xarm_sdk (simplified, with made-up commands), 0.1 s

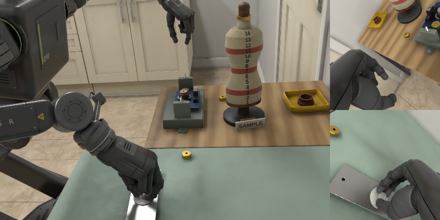R 402 -375 29, -1 0 -100, 100 -2 -1, 8, tips 15 34 124, 24 56 126, 6 58 126, -10 40 59, -21 40 54. L 446 243 139, 0 1 -100, -86 51 1, 17, tips 15 -24 125, 15 -69 125, 6 -43 74, -10 -40 66, -21 -39 60. Base. Camera 559 -919 518, -15 86 -48, 99 11 -10
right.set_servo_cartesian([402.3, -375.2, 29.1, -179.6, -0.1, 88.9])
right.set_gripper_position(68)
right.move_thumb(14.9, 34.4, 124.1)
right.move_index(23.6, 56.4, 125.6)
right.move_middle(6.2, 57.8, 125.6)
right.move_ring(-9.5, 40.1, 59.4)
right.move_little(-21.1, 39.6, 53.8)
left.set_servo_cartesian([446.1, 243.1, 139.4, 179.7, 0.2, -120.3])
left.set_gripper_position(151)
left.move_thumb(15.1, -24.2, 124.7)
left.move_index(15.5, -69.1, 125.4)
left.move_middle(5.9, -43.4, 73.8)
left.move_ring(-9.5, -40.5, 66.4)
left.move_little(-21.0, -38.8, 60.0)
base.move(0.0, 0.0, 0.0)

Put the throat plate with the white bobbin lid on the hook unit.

right.set_servo_cartesian([402.3, -374.9, 30.6, -179.7, -0.1, 88.9])
right.set_gripper_position(0)
right.move_thumb(16.1, 46.4, 120.5)
right.move_index(22.9, 50.3, 123.5)
right.move_middle(6.1, 51.3, 122.8)
right.move_ring(-9.6, 40.7, 57.6)
right.move_little(-21.0, 40.4, 52.5)
left.set_servo_cartesian([446.0, 243.3, 139.3, 179.7, 0.1, -120.3])
left.set_gripper_position(146)
left.move_thumb(15.8, -24.3, 124.7)
left.move_index(15.3, -68.7, 125.3)
left.move_middle(6.2, -43.2, 73.6)
left.move_ring(-9.6, -40.1, 65.8)
left.move_little(-21.3, -39.2, 59.4)
